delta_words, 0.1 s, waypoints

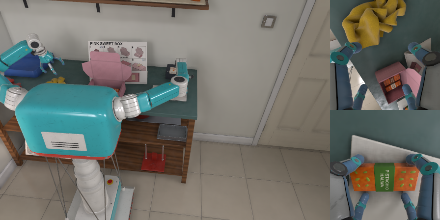R 127 958 1386, 0 100 -1, -58 -1 -81, 94, tips 0 -54 123, 54 0 123, 0 54 123, -54 0 123. L -677 769 1331, 17 94 30, -43 -21 88, 104, tips 0 58 123, 59 0 123, 0 -59 123, -59 0 123. Base. Camera 983, 2 63 77, 100 -3 0

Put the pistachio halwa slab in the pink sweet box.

R right 1 near 1 close 6t500506500i496500500m500496500r505500500 L right 1 up 1 tipaway 0 open 1t500500500i500500500m500500500r500500500 B500500500
